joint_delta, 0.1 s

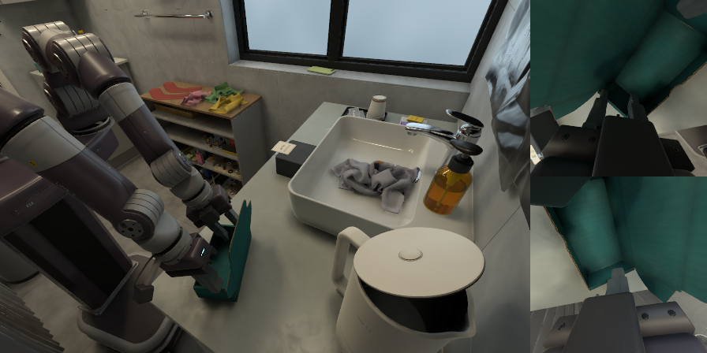R joints -10 63 -13 97 -13 10 -74, 604 -99 61, 40 4 -91, 91 11 40, 0. L joints -21 36 46 58 -37 24 -4, 576 46 53, 41 10 -91, -76 -52 -40, 38. Torso joints 701. Base. Camera 816 -295 559, -28 71 -64, 95 31 -7

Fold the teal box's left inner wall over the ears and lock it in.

R500511502493508500493500 L493512481510475525420499 B500500500
